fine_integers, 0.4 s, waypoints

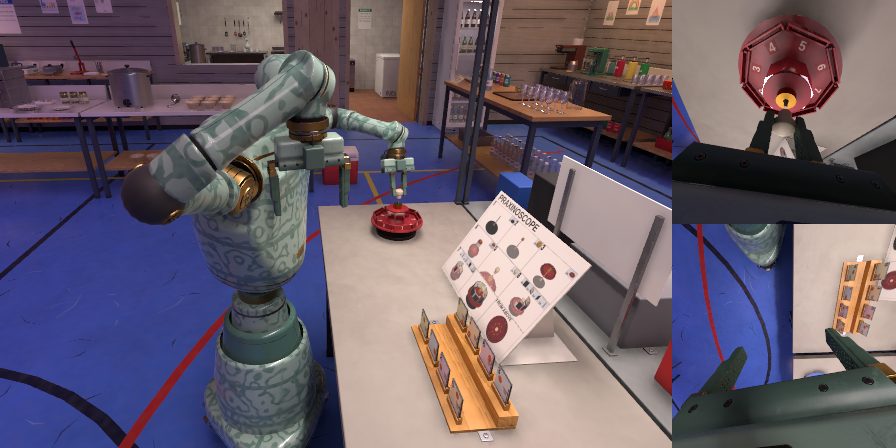R 322 -374 420, 2 0 -100, 85 53 1, 110. L 391 390 158, 17 -33 -93, 89 46 0, 28. Base. Camera 550 -1024 715, -24 87 -44, 96 27 0
32241,-37372,42018,15135,27383,156,11000,39140,38971,15806,14512,24015,-2826,2800,0,0,0

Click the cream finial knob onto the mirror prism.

32273,-37394,42000,15134,27381,157,11000,39089,39022,14746,14523,24022,-2799,0,-1,21,0
